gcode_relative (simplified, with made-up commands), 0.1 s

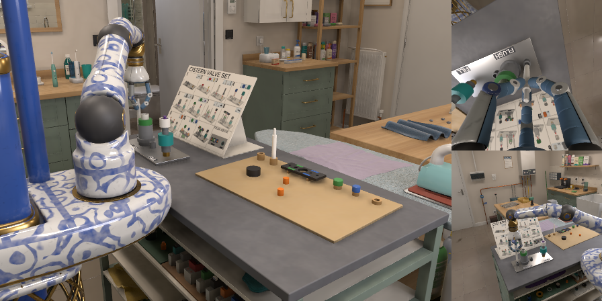R 381 541 147, 0 0 -100, 78 63 0, 8, tips 0 -12 146, 10 6 146, -12 7 146. Base. Camera -250 -947 503, 54 78 -32, 82 -57 0

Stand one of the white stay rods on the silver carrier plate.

G91 G1 X0.1 Y-0.1 Z-1.4 A0.0 B0.0 C0.0 S0.0
